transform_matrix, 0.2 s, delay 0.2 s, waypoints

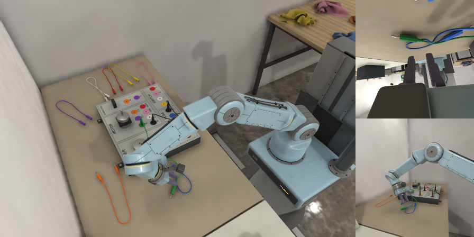R 593 -62 58, -54 20 -82, -36 -93 0, 22. Base. Camera 795 353 918, -32 -59 -74, -87 49 -2
matrix: 0.763 -0.355 -0.540 0.593 -0.291 -0.935 0.203 -0.062 -0.577 0.002 -0.817 0.058; gripper: 0.022
base: 0.000 0.000 0.000

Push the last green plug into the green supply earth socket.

matrix: 0.636 -0.597 -0.489 0.595 -0.476 -0.802 0.360 -0.068 -0.608 0.004 -0.794 0.056
